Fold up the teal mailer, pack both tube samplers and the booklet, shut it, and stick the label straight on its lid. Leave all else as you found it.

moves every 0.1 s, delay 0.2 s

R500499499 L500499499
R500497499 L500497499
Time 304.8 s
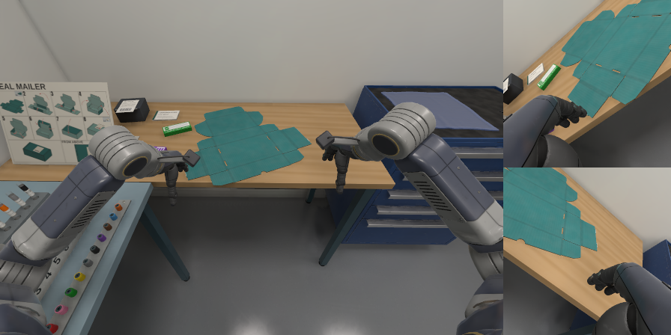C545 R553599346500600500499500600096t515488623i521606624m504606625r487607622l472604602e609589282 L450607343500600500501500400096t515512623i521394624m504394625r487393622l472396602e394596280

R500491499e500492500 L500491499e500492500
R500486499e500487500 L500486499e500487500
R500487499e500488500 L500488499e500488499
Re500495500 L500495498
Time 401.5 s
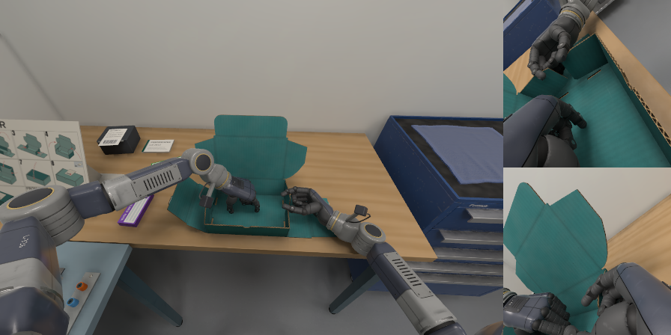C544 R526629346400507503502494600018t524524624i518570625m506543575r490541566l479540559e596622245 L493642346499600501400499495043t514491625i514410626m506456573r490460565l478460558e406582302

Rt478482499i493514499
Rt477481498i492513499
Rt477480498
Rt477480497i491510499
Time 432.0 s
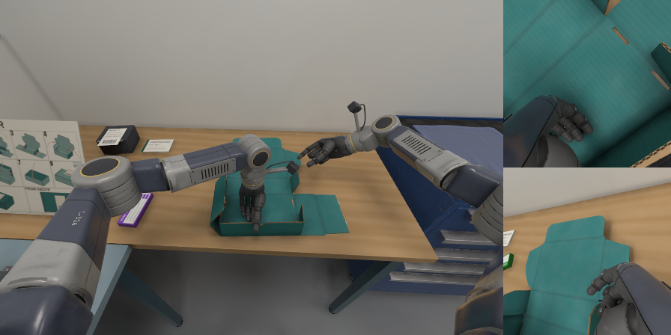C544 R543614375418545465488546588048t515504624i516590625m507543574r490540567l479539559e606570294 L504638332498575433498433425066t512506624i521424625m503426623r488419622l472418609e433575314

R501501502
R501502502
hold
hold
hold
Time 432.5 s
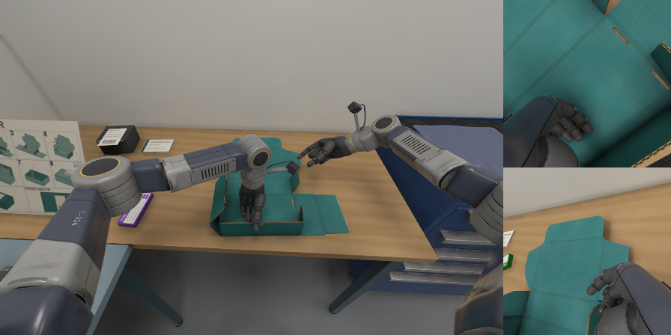C544 R544615376418545465488546588048t515504624i516590625m507543574r490540567l479539559e605570295 L504638332498575433498433425066t512506624i521424625m503426623r488420622l472418609e433575314

R492516500498503499500 L500506499
R484532499496505498500 L499506498
R480538499496506497500 L498507498498500500500
R482534497497506498500e496510501 L498507498
R489521489499505501500e505508493
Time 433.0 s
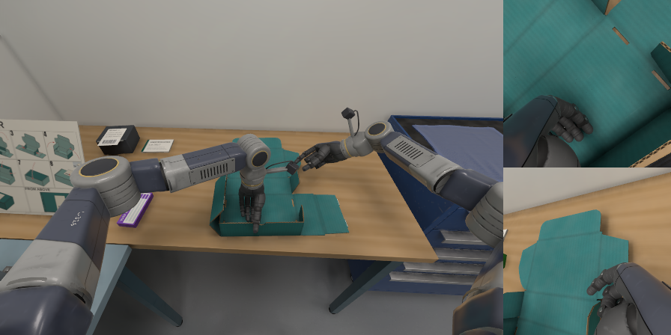C545 R539624376417545467493549587048t515504624i516590625m507543574r490540567l479539559e604575295 L503638332498575433498433425066t512505625i521424625m503426623r488420622l472418609e432575313

R497508483501504504500e514509482 L498507498
R501500484505504507500e516513478
R500497490507505509500
R499497493507505509500
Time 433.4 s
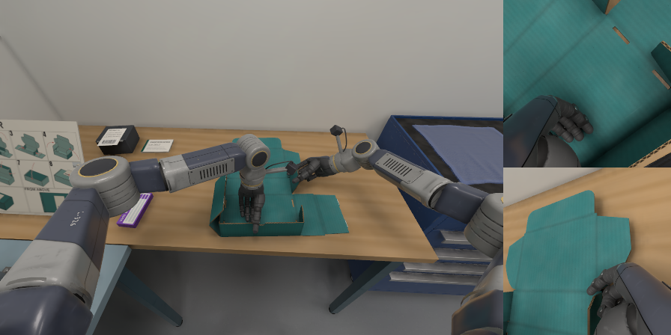C545 R535631372414543472498550586048t515504624i516590625m507543574r490540567l479539559e606577291 L503638332498575433498433425065t513505625i521424625m504425623r488420622l472418609e432575313

R499498493507504509500i499498501
R500497491507504509500
R500496490507504509500i499497501
R500496489507503509500i499497500
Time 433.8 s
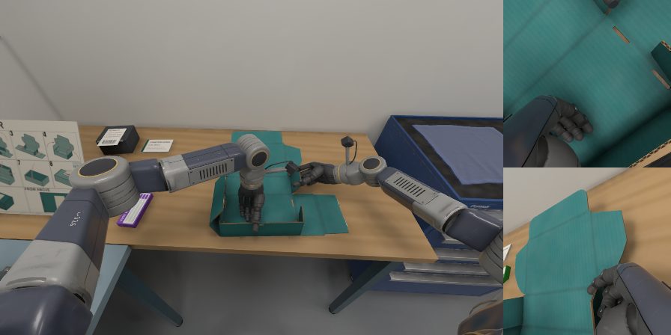C545 R535630368407534483498540592048t515504624i516591625m507543574r490540567l479539559e611586281 L503638332498574433498433426065t513505625i521424625m504425623r488420622l472418609e432575313

R499496487506503509500i499496500
R499496483504503510500
R500495479502503510500
R500497476501502508500i498496500e501514473
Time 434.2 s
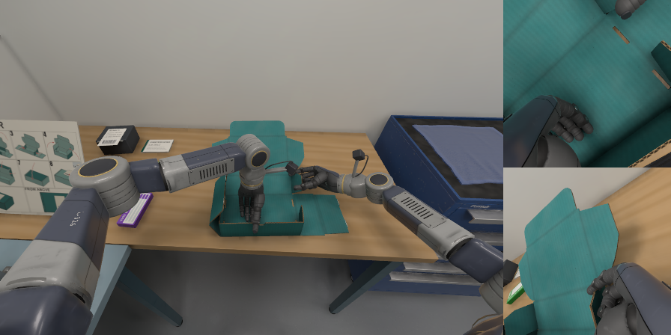C545 R535627364403522491498530595048t515504624i516591625m507543574r490540567l479539559e611597271 L503638332498575433498433426065t513505625i521424625m504425623r488420622l472418609e432575313

R499501475500501506500
R499504477499500504500
R499507480498500502500
R499507487i497498500
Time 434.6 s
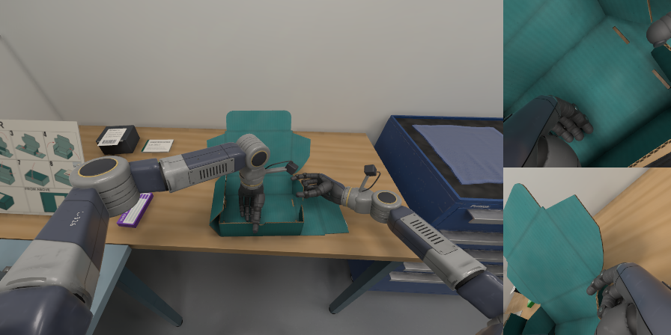C545 R535624354401509496498526597047t515504624i516589625m507543574r490540567l479539559e611605256 L503638332498575433498433425065t513505625i521424625m504425623r488420622l472418609e432575314

hold
hold
Ri496501499
Ri496502499
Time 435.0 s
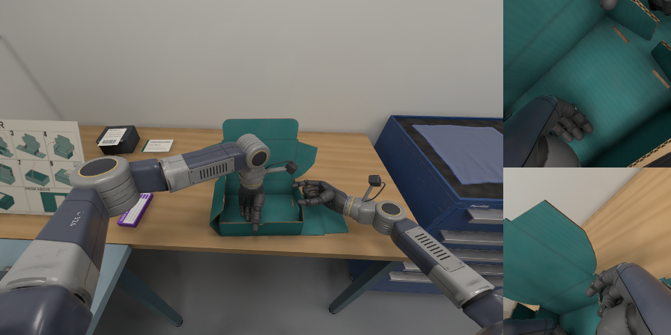C544 R535625350400508496498526596046t515504624i516587626m507543574r490540567l479539559e611606253 L503638332498574433498433426065t513505625i521424625m504425623r488420622l472418609e432575314

R500505499499499500500i496503499
R500508497503499501500
R500510494508498501500i496503499
R499512493510498500500i496504499
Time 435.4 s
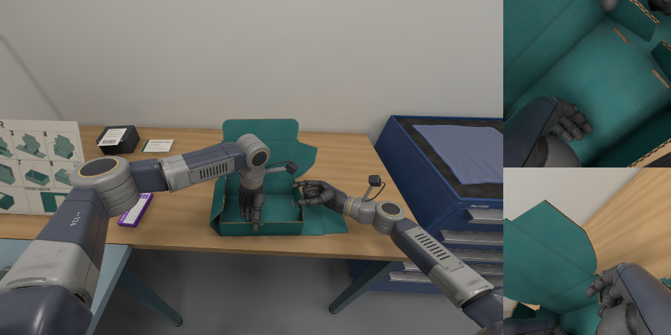C544 R535625349400507495497526597046t515504624i516587626m507543574r490540567l479539559e611606253 L503638332498575433498433425065t513505625i521424625m504425623r488420622l472418609e432575314

R498513495511499500500e484517491
R498514497510500500500
R499516498508500500500
R500517500506500499500i495503499
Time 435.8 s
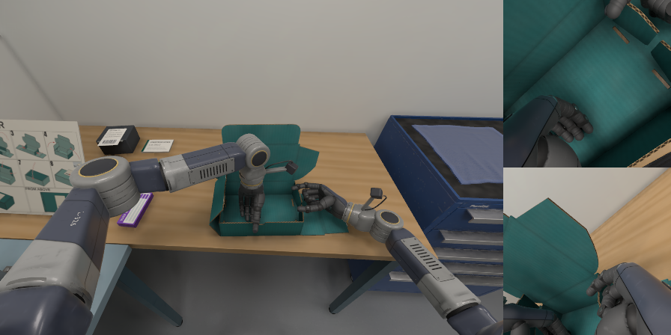C544 R535628347400507495496506600047t515504624i516589625m507543574r490540567l479539559e602617248 L503638332498575433498433425065t513504625i521423625m504425624r488420622l472418609e432575314

R500519501505500499500
R499518501t493498500
Rt488497500i493501500
hold
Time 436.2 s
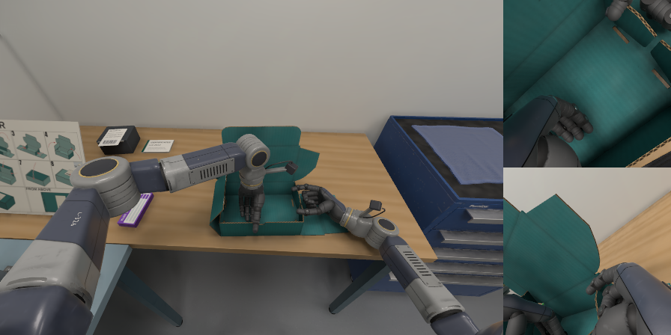C544 R535630347400506496496494600046t527506624i517591625m507543574r490540567l479539559e597621248 L503638333498575433498433425065t513503625i521423626m504424624r488420622l472418609e432575314

Rt484496499i492500499
Rt486502500i496496500r500500499 L499507499t502484502
Rt489510500i498489500m500500497r500500497l500501498 L499502497t502487501i500495500m500493501r500497500l500496500
Rt489516500i498483500l501500497 L499494496t502493500i500489500m500487501r500491500l500492500
R498514501498500498500t489514499m500500497r500500497l501500497 L499477493499500499500t501500499i500485500m500485501r500487500l501491499e493485501
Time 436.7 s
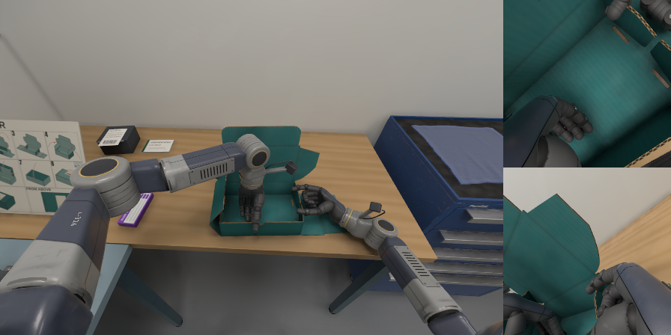C544 R535631347400506496496494600044t528507624i519590626m507543574r490540565l479539559e597621247 L503638332497574433498433426064t514500626i521421626m504422624r488419622l472417609e432575314

Rt488505500i496490499m500500497r500500497l501500497 L499460492501501499500m500489501l500492498
Rt488497500i496496499m500500497 L497460495506505499500t500504499l500495498
Rt487494501i495500500m500500497r500500497l500500498 L496469499510509498500m500498500l500498499
Rt487493501i495501500m500500497l500501498 L495475503512511497500
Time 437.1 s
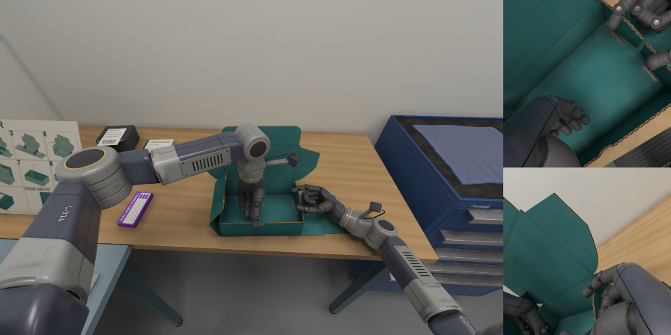C545 R535631346400506497496493600033t528516624i520583626m507544569r491540562l479539555e598621247 L502624329496577436495436423078t515499625i521407626m504407626r488406622l472406607e429567314

Rt488493500i495501499r499501498l500501499 L494478504512512497500l501501501
Rt488493500i495500499m500501500r499501500l500501501 L493479504513512498500
Rt488492500i495501500m500500502r499501502l500500502 L493480504513512497500e483485494
Rm500500503l500499502 L491481504513512496500l500499499
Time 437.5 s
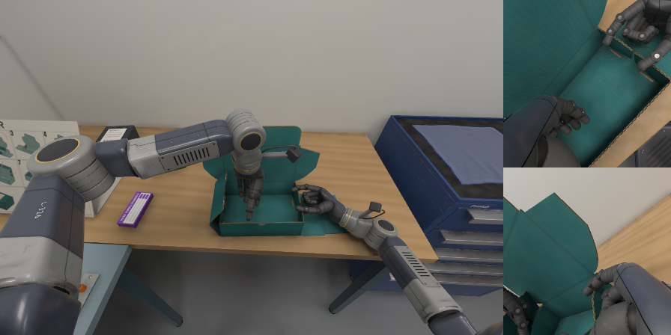C545 R535631346400506497496494600036t528514625i520586626m507544567r490541560l479540554e598621247 L499615331490588453479452415079t515500624i521407626m504406625r488406622l473406607e423562312

Rt487492500i495501500m500500503r500500502l500499502 L489482504512513496500
Rt487492500i495501499m500500503r500500502l500499502 L488483503511513495500
L486484502510513495500l500501501
Rm500500502r500500502 L485485501510514495500
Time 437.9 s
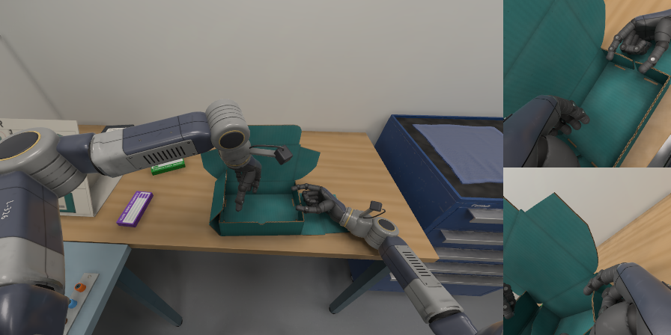C545 R535630346400506497496494600037t528514625i520587626m507544570r490541562l478539556e598620247 L495606334489596473460471413079t515500624i521407626m504406625r488406622l473405607e413557308

Rt487492500l501500501 L484486501509515494500
L483487502509514493500l500499500
Rt487491500 L482489502509514493500e472510477
L481492502508514493500
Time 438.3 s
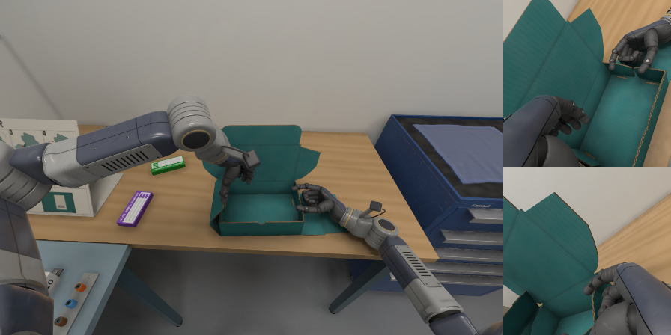C545 R535630346400506497496494600037t528514625i520587626m507544572r490541564l479539558e598620247 L489600335492599488442485420079t515500624i521407626m504406625r488406622l473407608e404559303

Rl500500501 L479495503507514492500
Rm500500501 L478499504507515491500
L476501505507515491500
L475503505507514491500
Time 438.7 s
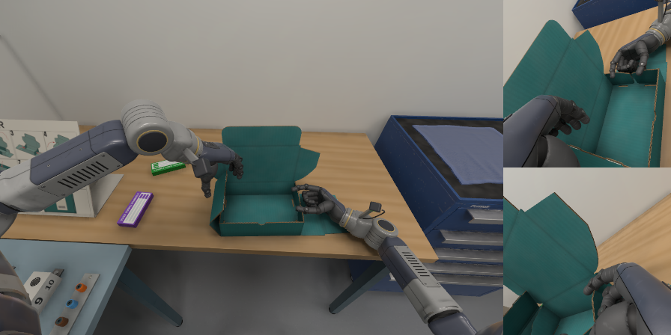C544 R535631347400506497496494600037t528513625i520587626m507544573r490541564l479539559e598621247 L480598337504600502424505436079t515500624i521407626m504406625r488406622l473406608e389570288

L475503505507514491500
L476504505506515491500
L477504505506514492500e498524480
L486503503504509495500
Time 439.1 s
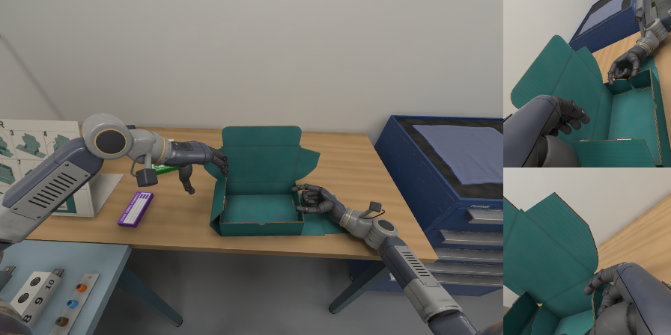C544 R535631347400506497496494600038t528513625i520587626m506544573r490541565l479539559e598621247 L469599339520598510414522455079t515500624i521407626m504406625r488406622l473406608e385585276

hold
L501500500
hold
hold
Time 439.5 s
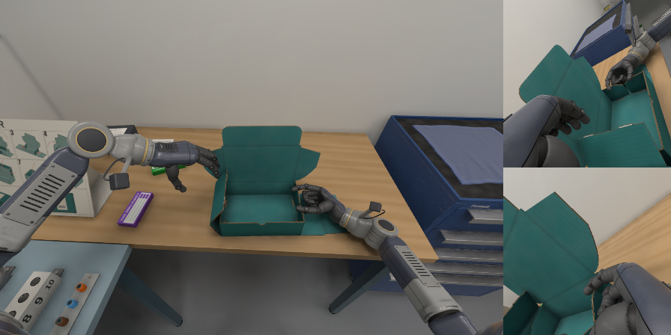C544 R535631347400506497496494600038t528513625i520587626m506544573r490541565l479539559e598621247 L466599340526596511412528463079t515500624i521407626m504406625r488406622l473406608e385588272

Rt498495500i500502500
Rt497492500i500503500
Rt496489499i499504500
Rt494490499i497504499
Rt494491499i497503499
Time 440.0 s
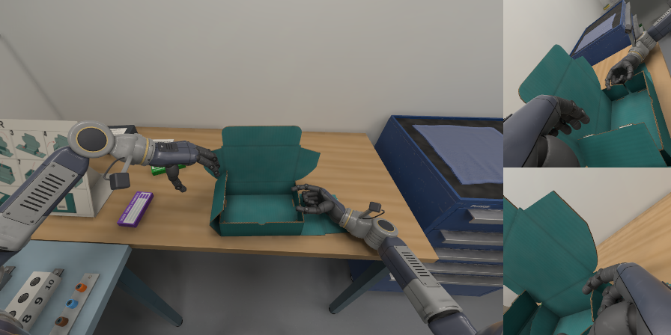C545 R535631346400507497496494600039t532512625i524588626m506544573r490541565l479539559e598621247 L466599340525596511411527462079t515500624i521407626m504406625r488406622l473406608e385588272

Rt494492500
hold
hold
hold
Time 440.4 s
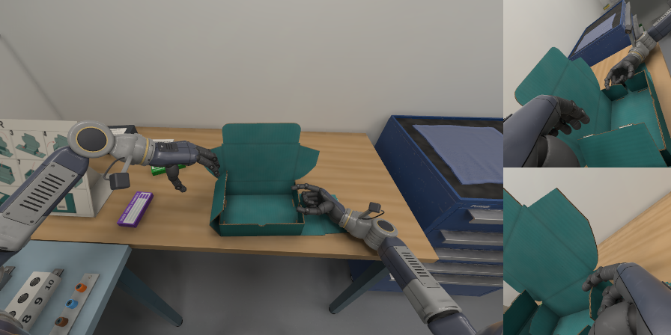C545 R535631346400507497496494600045t535508623i526591625m506544573r490541565l479539559e598621246 L466599340525596511411527462079t515500624i521407626m504406625r488406622l473406608e385588272

hold
L498505501501503495500t500495500i500503500m500504500r500504500l500504502
L496509502502506490500t500488500i500511500m500512500r500512500l500512502
L494511503503507487500t500488500i500511500m500512500r500512500
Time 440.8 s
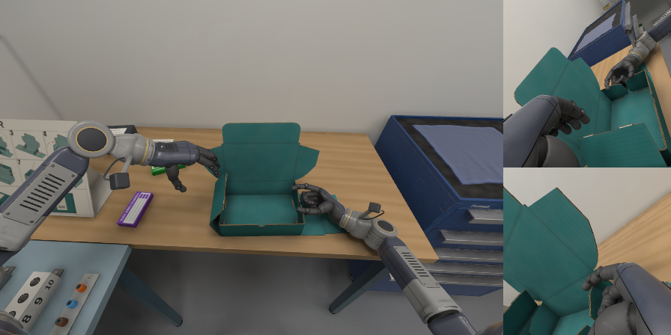C545 R535631346400506497496494600046t536507623i526592625m506544573r490541565l479539559e598621247 L466600340528595511412530464077t515499624i521407626m504407625r488407622l473407608e385590272

L495511503503507487500t500488500i500511500m500512500r500512500l500511500
L495511502503507488500t500495500r500505500l500502499
L496511502503507488500t500492499m500502499r500504500l500502500
L496511502503507488500t500499500i500503500m500503500r500503500l500502500
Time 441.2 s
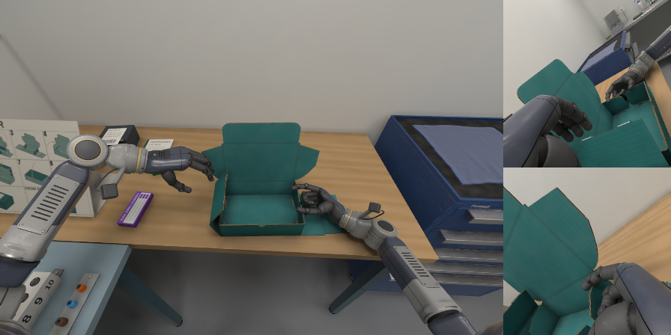C545 R535631346400507497496494600046t536507623i526592625m506544573r490541565l479539559e598621246 L464604341547588511416548475049t515485624i521421626m504422625r488421622l473421609e390602267

L496511503503507488500t500497500i500505500m500504500r500504500
L495512503502508488500t501491499i500507499m500503500e510510502
L496512503502508488500t502476495i500513498m500506499
L496511503503507488500t500497500i500503500m500501500
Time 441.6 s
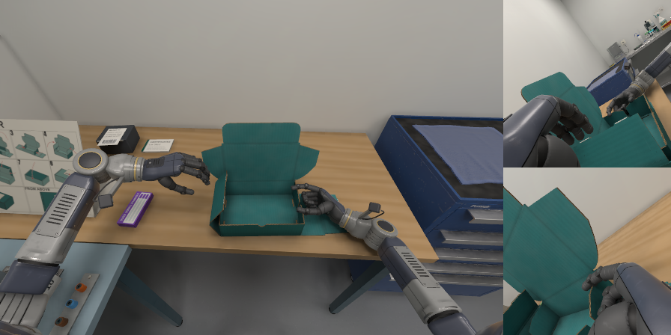C545 R535631346400507497496494600046t536507623i526592625m506544573r490541565l479539559e598621247 L462609342564577509425564487040t515480624i521426625m504425625r488425622l473423609e396609267

L499513502503506489500t499508502i500496501
L506520502502505493500
L515525501501503496500
L518521500500501497500t500502500
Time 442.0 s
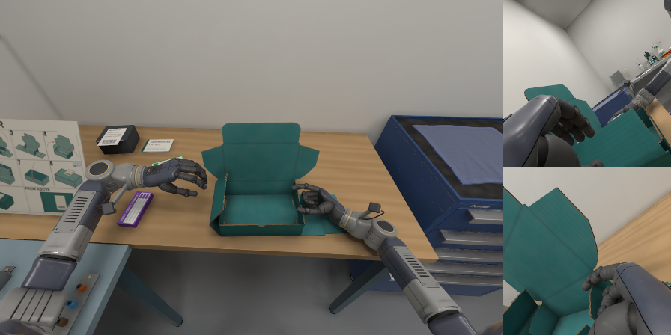C545 R535631346400507497496494600046t536507623i526592625m506544573r490541565l479539559e598621246 L463615343576565505435576496037t515479625i521427626m504427625r488425622l473423609e401613269

L517515500500500497500e508506500
L515511500500500495500
L514510500500500494500
L510513496500500495500
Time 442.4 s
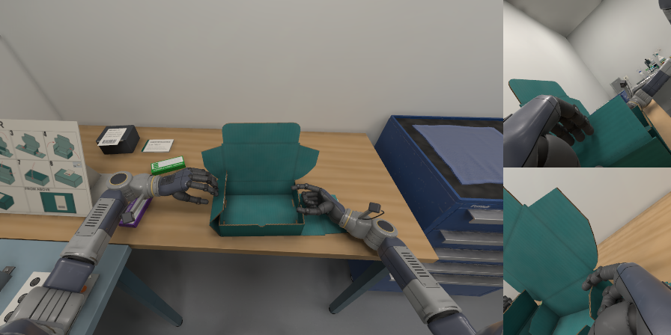C545 R535632346400507497496494600046t536507623i526592625m506544573r490541565l479539559e598621246 L470622343580560504440580497039t515480625i521426626m504426625r488425622l473423609e406617269

L506514493
L508507494500500503500i500501499
L512498498500500508500
L514495500500500512500
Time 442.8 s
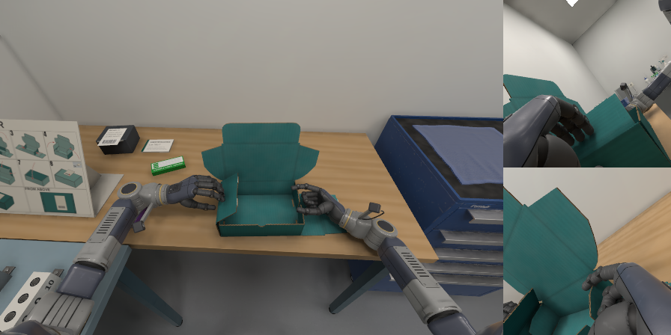C545 R535632346400507497496494600046t536507623i526592625m506544573r490541565l479539559e598621246 L474627341581558504442581497039t515480625i521426626m504426625r488425622l473423609e409620267

L515496500499501514500e490489508
L510498500500501509500m500499501e492491507
L504500500500500503500i500499501
hold
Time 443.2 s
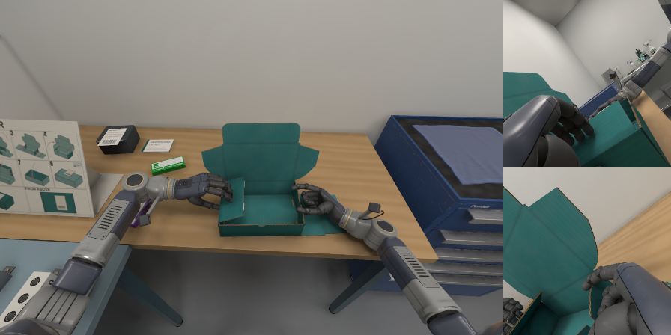C545 R535632346400506497496494600046t536507623i526592625m506544573r490541565l479539559e598621247 L479626342571570503430571497041t515482625i521427625m504426625r488425622l473423609e406617269

Lt500497499
L502501500500500501500
L504501500500501507500
L506501501499501514500t500496500
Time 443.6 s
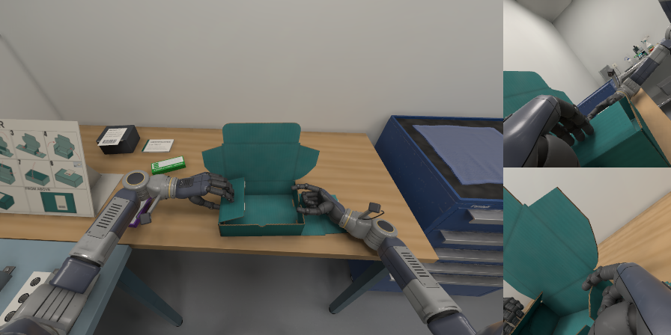C545 R535632346400507497496494600046t536507623i526592625m506544573r490541565l479539559e598621247 L479626342570571503429570497042t515482624i521426626m504426626r488425622l473423609e406616270

L508502502499501518500
L508502503500501519500
L508504502500501518500t499496500m500500499e491478518
L507507501500500518500
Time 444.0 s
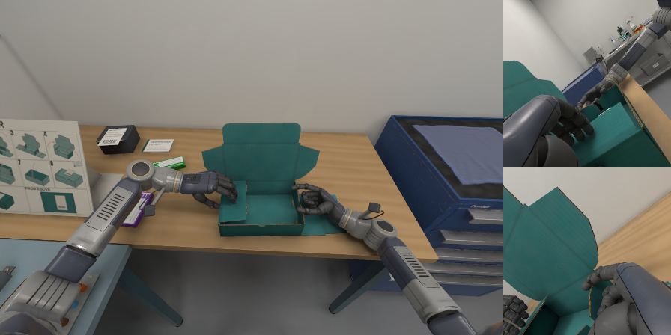C544 R535632346400507497496494600046t536507623i526592625m506544573r490541565l479539559e598621247 L480627342550587502413550498041t516482624i521426626m504426626r488425622l473423609e402609276

L507508500499500519500t498495500
L507509500499501518500
L507510500499501517500
L506510499500500517500m500500501
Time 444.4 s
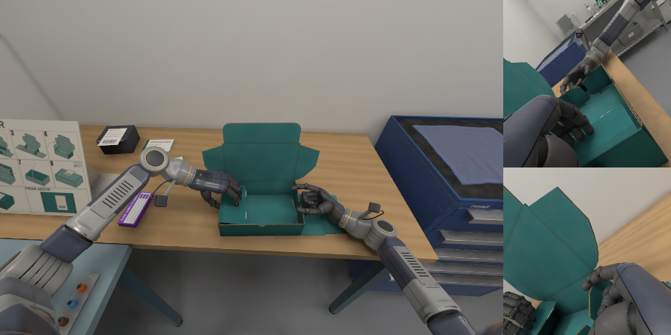C544 R535632346400507497496494600046t536507623i526592625m506544573r490541565l479539559e598621247 L481630343525597501403525498041t515482625i521426626m504426624r488425622l473423609e400600284

L505510499500500516500t499494499e504479519
L504509499499500515500i500501499
L503506500499500509500t500493499
L502504500
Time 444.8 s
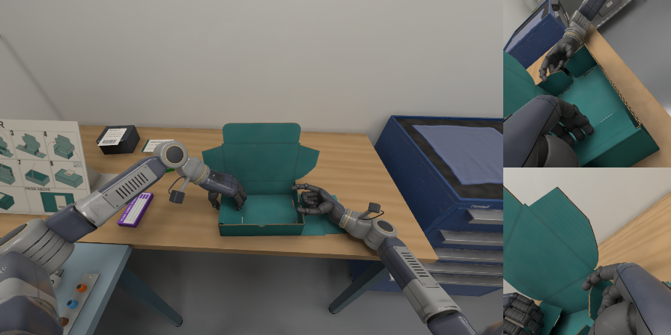C545 R535632346400507497496494600046t536507623i526592625m506544573r490541565l479539559e598621247 L482634343501600500400501498041t514482624i521426626m504425625r488425622l473423609e401591292

Lt501493499m499501500
L501502499500500500500
Lt501493499i500499500
Lt502492499m500502500
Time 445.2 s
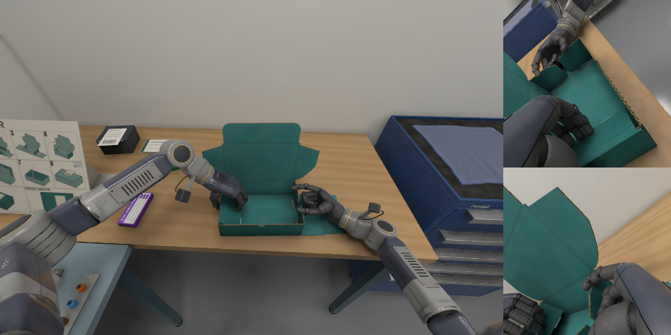C545 R535632346400507497496494600046t536507623i526592625m506544573r490541565l479539559e598621247 L482634343498600500400498498041t514482624i521427625m503425625r488425622l473423609e402590293

L501502501501500500500t501496500i500503501m500501500r500504500l500503500
L498504504506500502500t501499500i500510501r500512500l500511500
L495506507512500504500i500508501m501500500r500512500l500511500
L495506507517500504500t500488498i499503499m501503499r500501500l500502500
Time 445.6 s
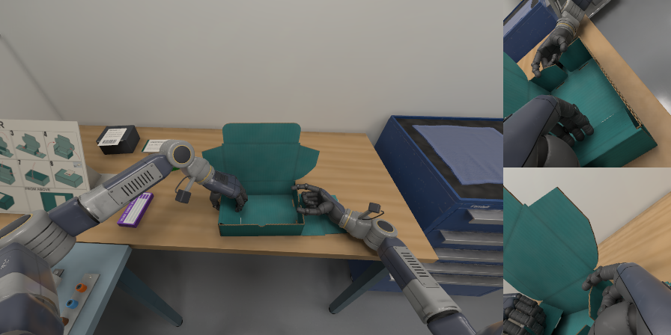C545 R535632346400507497496494600046t536507623i526592625m506544573r490541565l479539559e598621247 L482634343497600502400497498041t515482624i521427626m503425626r488428622l473425609e401590293

L495506505518500503500t500492499i499499498m500502499
L495506504518500501500t500492499i500502498m500505499r500498500l500499500e488507483
L495506504519500499500i500505499e488510480
L496505503519501498500
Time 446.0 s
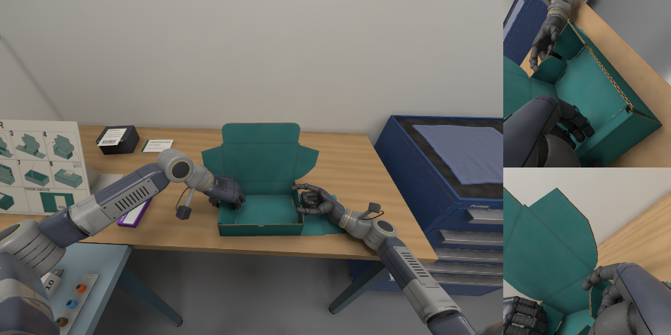C544 R535632346400506497496494600046t536507623i526592625m506544573r490541565l479539559e597621247 L479637347493595530400493496031t515474623i521429625m504428625r488432622l473430609e397592287

L496504501518501498500i500506499m500502500r500502500l500501500
L496502500518501499500t500495499m500502500l500502500
L496502499518501499500t501494499m500502500r500502500
L496503498518501499500t501493499i499506499m500502500
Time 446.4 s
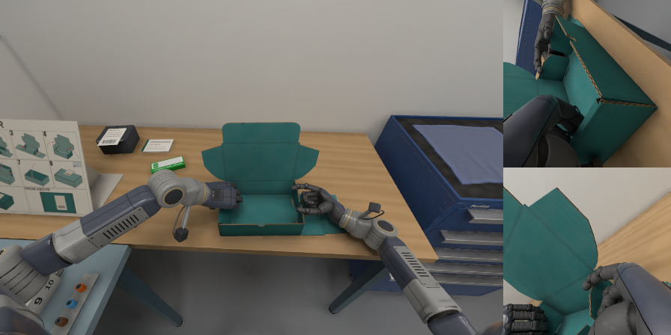C545 R535631346400506496496494600046t536506623i526592625m506544573r490541565l479539559e597621247 L478637348495585552400497496025t515471623i521431625m504432624r488434622l473432609e393597279

L497503498518502499500t501494499i499507499m500502500l500501500
L498502499512501499500t501493499i499509499m500503500r500501500l500502500
L498503500505500500500t501492498i500511498m500504499r500502500
L499506501t501490497i500512497m500504499r500503500l500502500
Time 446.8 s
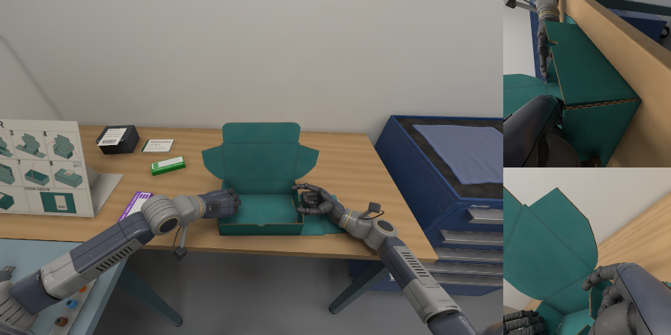C544 R535631346400506497496494600046t536506623i526592625m506544573r490541565l479539559e598621247 L478637348499568574400500498020t515467623i521431625m504434625r488436622l472434609e392606265

L498509501t501488496i499513497m500504499l500502500
L498513501t502486495
L498516501t503485495i500513497
L497520501t504484495m500504499
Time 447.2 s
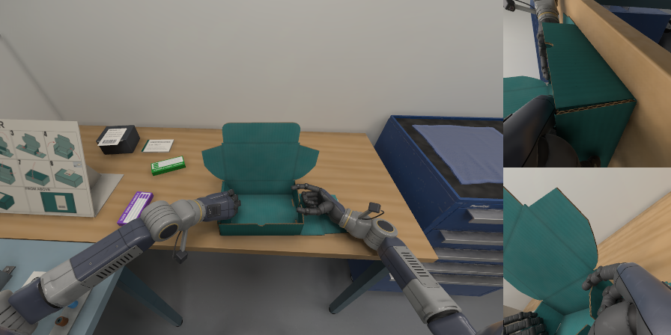C544 R535632347400507497496494600047t536507623i526592625m506544573r490541565l479539559e597621247 L478638348499566575400501498019t513468623i520433625m504436624r488439622l472437609e392608263

L497523502t504483495
L497522502t505481494i500514497m501505499r500503499
hold
Lt507479493i501515496r500504499
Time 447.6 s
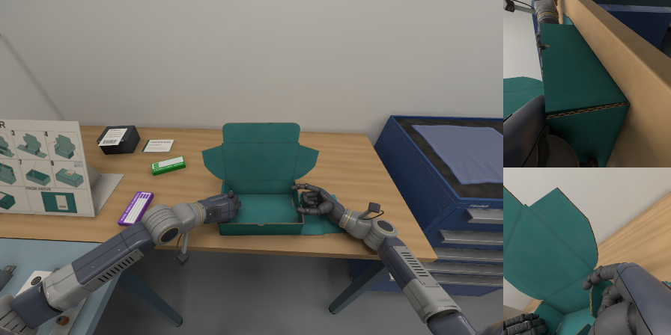C544 R535632347400507497496494600047t536506623i526593625m506544573r490541565l479539559e597621248 L478640348500565576400502498020t510468623i519432625m504435625r487439622l472437609e393609263

L496520503497500503500t508478492i501516496m500506498
hold
Lt508476491i501517495m500507498r501502499
L496519503t508475491m501507498
L496513503t508474490i501518495
L496506503t508473490r500504499
L497501503t508472489i501519494m501508497
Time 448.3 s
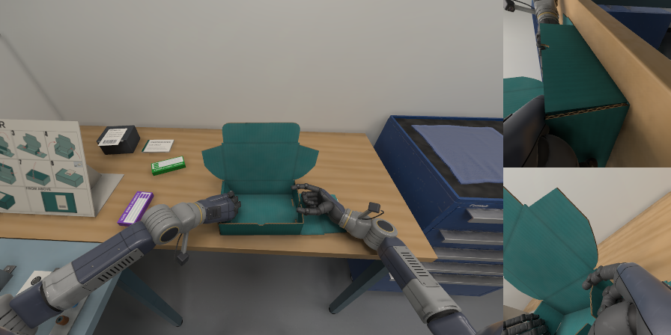C544 R535632347400506497496494600047t536506623i526593625m506544573r490541565l479539559e597621248 L478639348500565576400502498019t510468623i519433625m504435625r488439622l472437609e392608263

L498497502
L498497502t506471488i500520494r500503499
Lt505473489m500509497r501504498l500502500
Lt504473487i500518494r501505498
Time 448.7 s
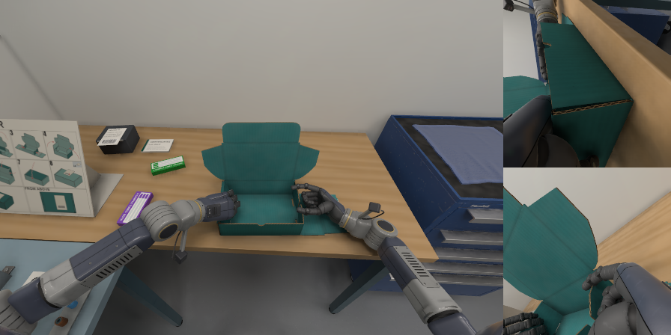C545 R535631346400506496496494600047t536506623i526592625m506544573r490541565l479539559e598621247 L478638348499567575400500498015t513466623i520434625m505437624r487440622l472437609e392607263

Lt504473487m500507498
Lt504472487i500514495m500507498l500502500
Ll500502500
Lt504472487m500506498r500504499l500503500
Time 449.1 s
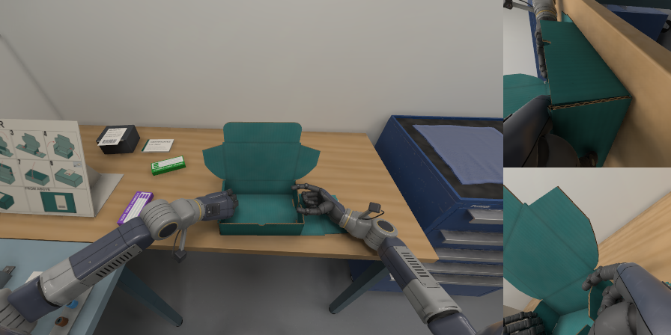C545 R535631346400507497496494600047t536506623i526592625m506544573r490541565l479539559e598621247 L477638348498567574400499498004t513462622i521443623m504442623r488442620l472439609e392607264

Lt503473487i499511496
Lt502476489i499510497m500505498
L502504499t502478490i499509497
L502507499t501480492i500507498m500503499
L502510499t501482493i500506498
